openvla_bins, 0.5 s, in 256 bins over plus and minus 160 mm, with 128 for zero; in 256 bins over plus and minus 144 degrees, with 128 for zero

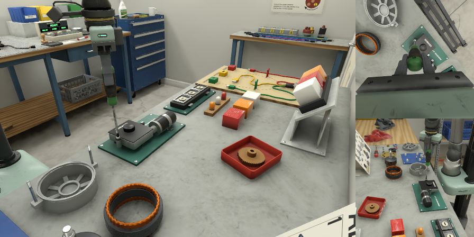R -170 -100 576, 0 88 48, -32 -45 83, 31. Base. Camera 415, 0 -88 -48

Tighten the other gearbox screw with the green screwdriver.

129 127 130 128 176 154 50 128 128 128
